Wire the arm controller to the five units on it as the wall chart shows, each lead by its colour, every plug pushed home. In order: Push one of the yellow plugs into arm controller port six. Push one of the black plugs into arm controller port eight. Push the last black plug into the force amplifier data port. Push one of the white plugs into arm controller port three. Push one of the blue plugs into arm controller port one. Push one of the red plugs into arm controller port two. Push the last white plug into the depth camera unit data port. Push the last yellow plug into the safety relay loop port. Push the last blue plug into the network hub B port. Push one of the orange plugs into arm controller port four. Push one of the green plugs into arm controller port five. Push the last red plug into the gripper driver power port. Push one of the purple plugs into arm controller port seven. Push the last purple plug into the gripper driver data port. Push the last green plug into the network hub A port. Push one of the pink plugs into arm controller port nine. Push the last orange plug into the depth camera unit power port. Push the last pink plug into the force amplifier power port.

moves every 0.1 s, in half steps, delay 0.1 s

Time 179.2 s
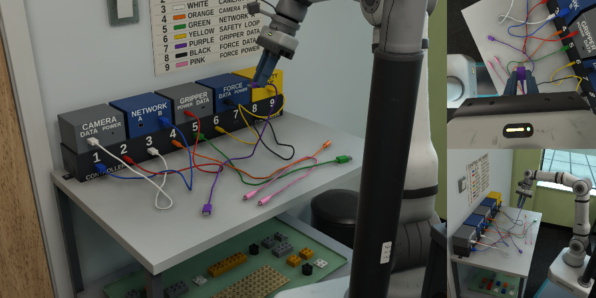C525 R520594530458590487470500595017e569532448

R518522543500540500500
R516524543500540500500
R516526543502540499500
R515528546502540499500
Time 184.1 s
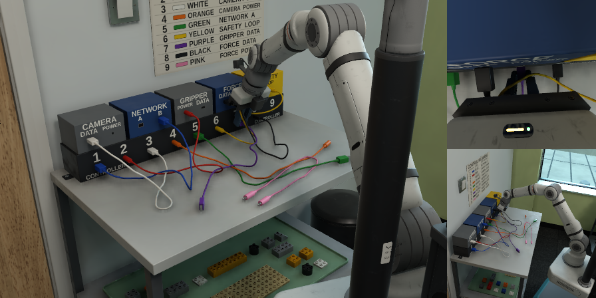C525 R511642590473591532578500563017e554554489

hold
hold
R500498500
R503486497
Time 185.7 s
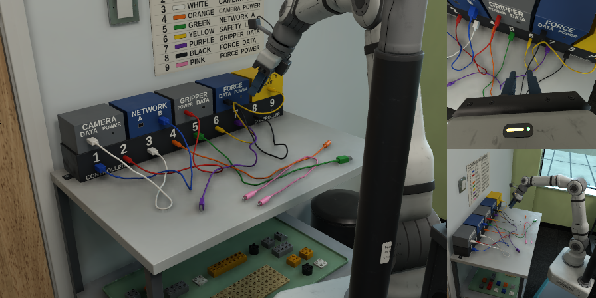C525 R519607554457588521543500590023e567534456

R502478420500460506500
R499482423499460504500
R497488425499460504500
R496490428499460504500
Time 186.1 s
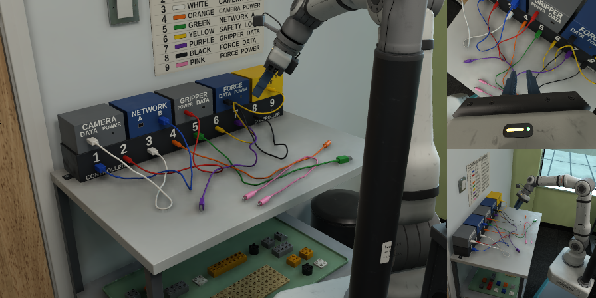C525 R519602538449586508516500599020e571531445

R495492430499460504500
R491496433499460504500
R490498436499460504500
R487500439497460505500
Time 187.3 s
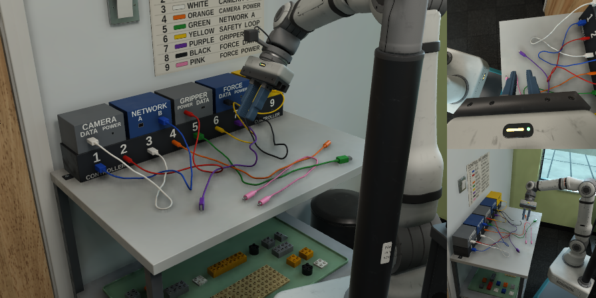C525 R509604499455579459432500574020e569530440

R470520459497462503500
R468524460495462504500
R466528465495460504500
R464532467495460504500
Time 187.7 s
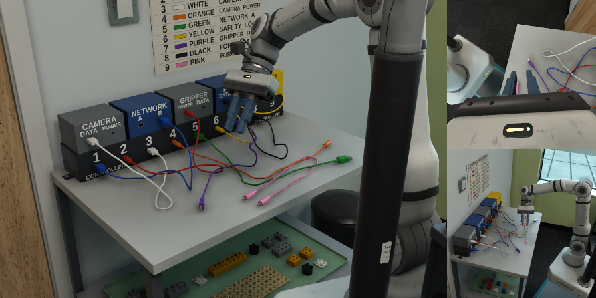C525 R503609492465577447416499555020e566531444

R463536470494462502500
R460542473494462502500
R459550475494462502500
R456566480496462501500
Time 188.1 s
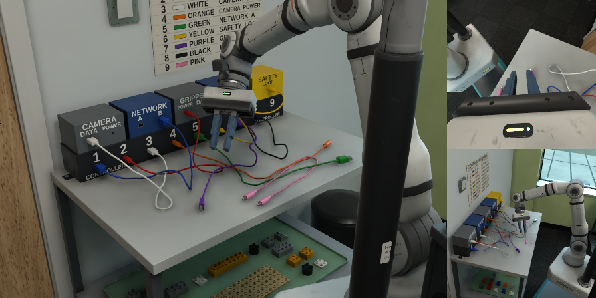C525 R495617486480575437404500529020e558534452

R455576485496464501500
R463578491496474501500
R477572495498484501500
R491552497500492500500
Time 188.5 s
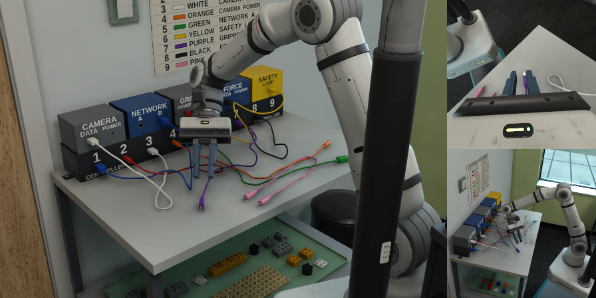C525 R487632483495573432400500507020e544541462

R496534499
R500514500501500502500
R500504500
hold
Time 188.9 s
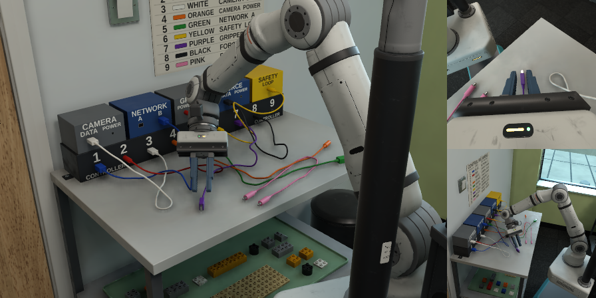C525 R486639483497573431400499504020e540544465

hold
R498510501
R498520501
R498530501500502500500
R498530501
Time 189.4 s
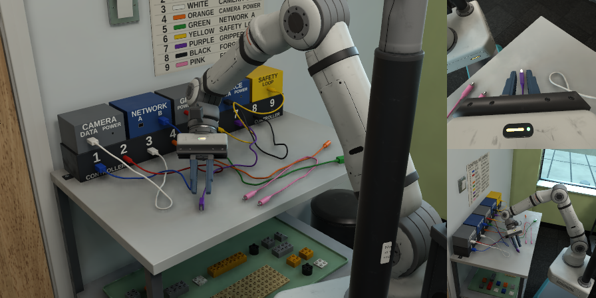C525 R486641483496573432400499504020e539545466

R501528502
R500522500
R500516500
R500510500
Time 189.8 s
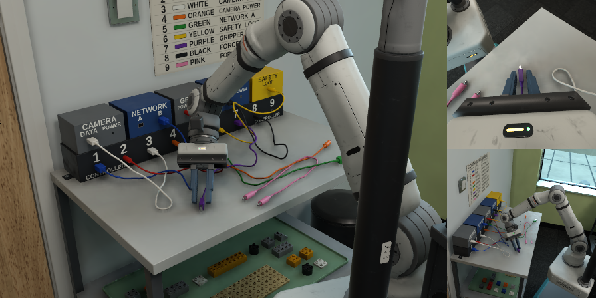C525 R486646483496573432400499505020e538546468

hold
R500502500500500500480
hold
hold
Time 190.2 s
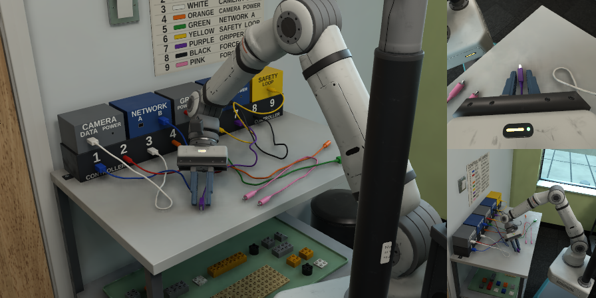C525 R486648483496573432400499505019e537547468

hold
hold
hold
R500486500
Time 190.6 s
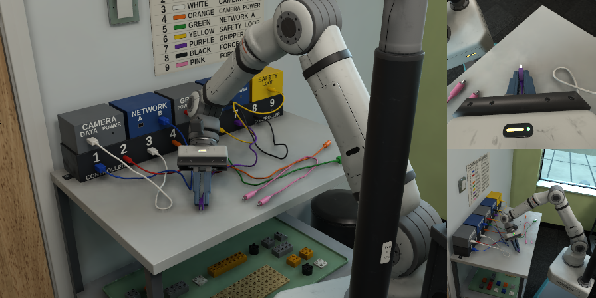C525 R486648483496573432400499505009e537547468

R501470502500502500500
R507448515499506496500
R513436527499514490500
R518436536498522486500
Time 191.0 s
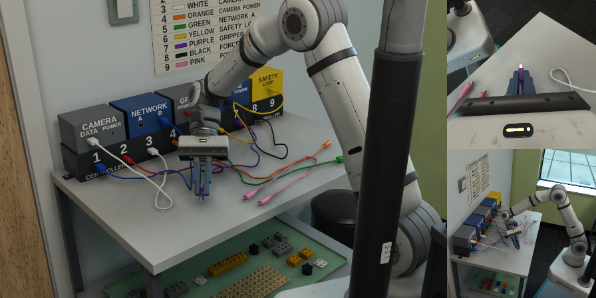C525 R487640485495573432400501508009e540545467

R518444536496528482500
R516454537495532478500
R515460533493532479500
R514466529491532480500
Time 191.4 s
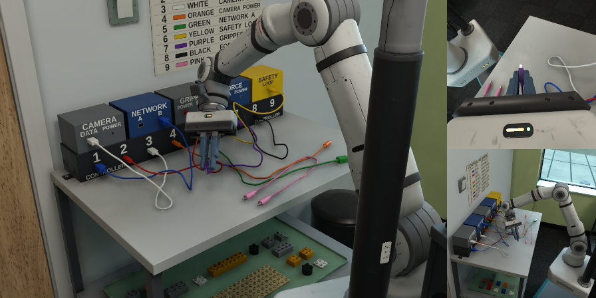C525 R491628493490572431406517531009e546543467

R512470530491532480500
R511472528491534480500
R510474526490534482500
R510476526488532483500
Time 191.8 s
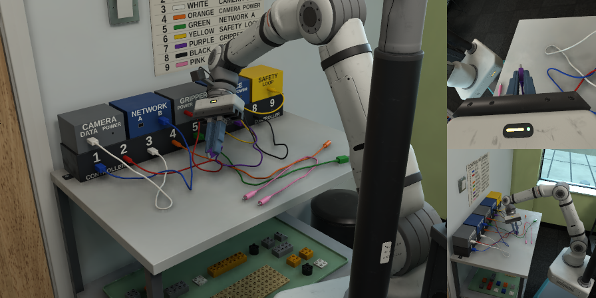C525 R493623499484569430418530549009e548543468

R510478526486532483500
R508480527486532483500
R510480526484532484500
R508482527484532484500
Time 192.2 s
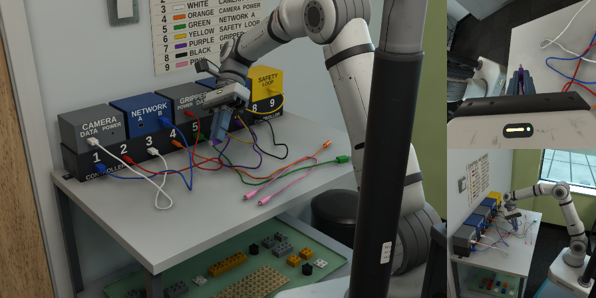C525 R495618504475565428436545562009e550543471

R509484529483534486500
R510486526484534488500
R511488528482534489500
R508488527482532489500
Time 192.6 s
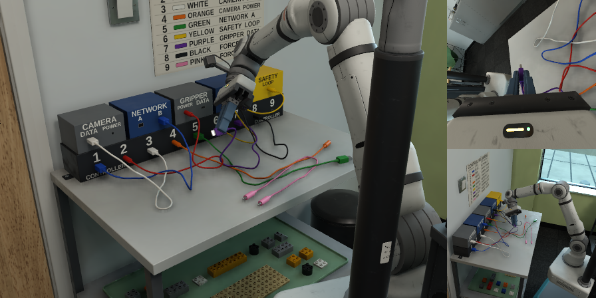C525 R497615510464559428457558569009e553544474

R509490529481532492500
R511490528481532492500
R511492528479534492500
R509494529479534494500
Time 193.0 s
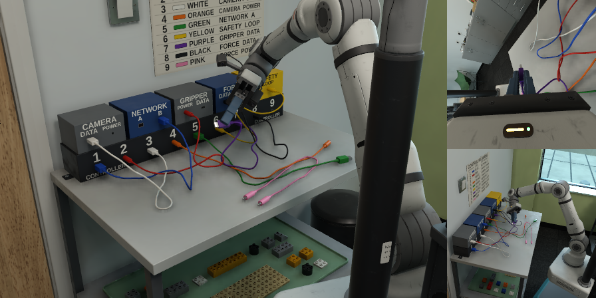C525 R499613516451551430477570567009e557545476

R509496529480532496500
R509496529480532498500
R510498530479534498500
R510500530479534498500
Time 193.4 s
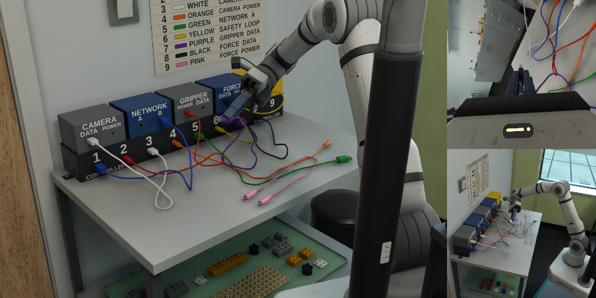C525 R501612522436543436495580559009e560545479

R508502531479532500500
R508502531480532502500
R508502533478532503500
R507504534478534505500
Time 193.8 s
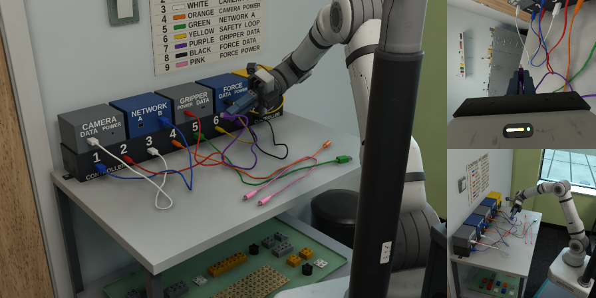C525 R503612529422533447507589546009e564546480

R505506534479534507500
R505506534479534507500
R503508537482532508500
R499510538482532508500
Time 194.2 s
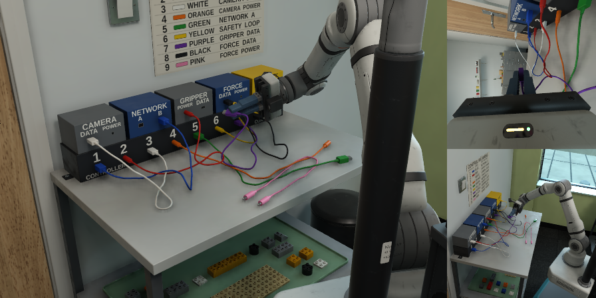C525 R504614536410522464512595529009e567546482

R498512539480534510500
R494514540481534512500
R491516545483534514500
R487520550485532513500
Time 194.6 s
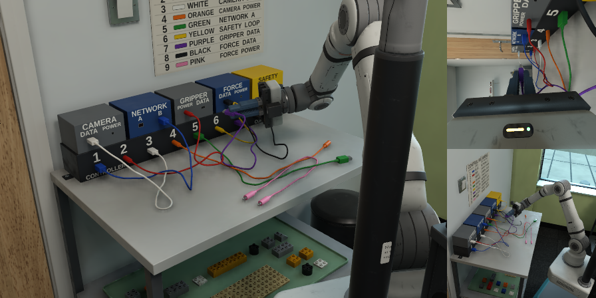C525 R503616545402511484509599513009e569548484

R482522554485532513500
R471522560487528512500
R462520565490522509500
R457516564494514506500
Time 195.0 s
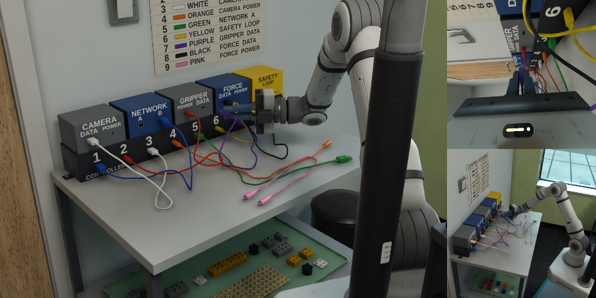C525 R498621557400502504502600502009e567552489

R458512560
R467506542
R479502526
R491498511
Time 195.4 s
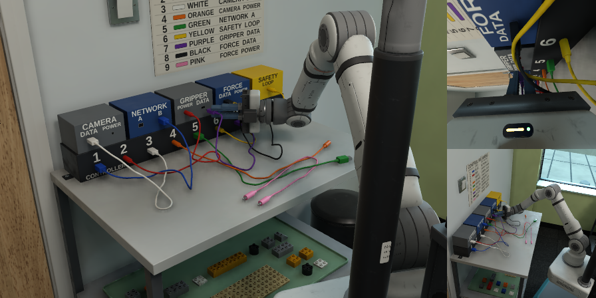C525 R491623568400500508500600499009e562558496

hold
hold
hold
R498500501502498499500
R495500504502494499500
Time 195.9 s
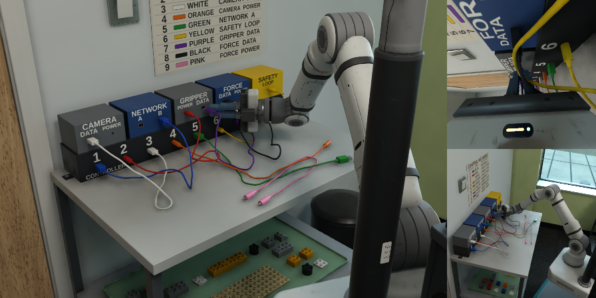C525 R490623568400500508500600500009e562559496

R492502507500492500500
R492502509
R492498509
R492498507
